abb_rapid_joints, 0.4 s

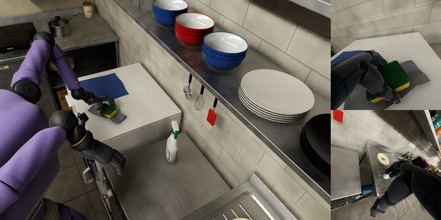R joints 121 3 -89 83 -101 89 -100, 504 53 494, 0 0 -100, 100 0 0, 83, tips 17 -11 104, 26 92 107, 7 92 107. L joints 51 116 -108 127 -14 -42 172, 233 588 169, 45 -11 -89, -25 -97 -1, 80, tips 16 7 105, 26 -88 107, 7 -88 107. Torso joints 363. Camera 754 -340 1167, -14 71 -69, 96 26 7
T_ROB_R: MoveAbsJ [120.7,3.3,-88.7,83.2,-101.3,89.5,-100.2], vmax, fine, tool0;
T_ROB_R: g_MoveTo 82.6;
T_ROB_R: Set_thumb [16.7,-10.8,104.2];
T_ROB_R: Set_index [26.3,91.8,106.6];
T_ROB_R: Set_middle [7.2,91.8,106.6];
T_ROB_L: MoveAbsJ [50.6,115.9,-107.9,127.2,-14.3,-42.4,171.8], vmax, fine, tool0;
T_ROB_L: g_MoveTo 79.7;
T_ROB_L: Set_thumb [16.4,7.3,104.9];
T_ROB_L: Set_index [26.3,-88.0,106.5];
T_ROB_L: Set_middle [7.2,-88.0,106.5];
Set_torso [363.2];

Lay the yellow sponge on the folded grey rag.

T_ROB_R: MoveAbsJ [120.8,3.3,-88.6,83.3,-101.3,89.6,-100.2], vmax, fine, tool0;
T_ROB_L: MoveAbsJ [54.0,123.0,-105.3,131.1,-6.3,-38.7,162.0], vmax, fine, tool0;
T_ROB_L: g_MoveTo 80.0;
T_ROB_L: Set_thumb [16.5,7.3,104.9];
T_ROB_L: Set_index [26.3,-88.1,106.5];
T_ROB_L: Set_middle [7.2,-88.1,106.5];
